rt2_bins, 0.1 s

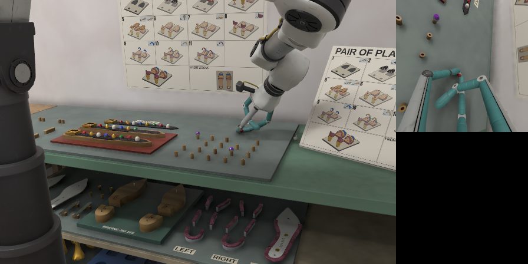R 608 -274 26, 44 56 -71, 90 -26 35, 33, tips 0 -11 199, -38 -22 123, -13 7 200. Base. Camera -457 -575 361, 88 37 -30, 38 -93 -3

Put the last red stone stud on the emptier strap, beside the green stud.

0 123 139 131 130 150 119 228 128 128 128 128 128 128 128 128 128 128 128 128
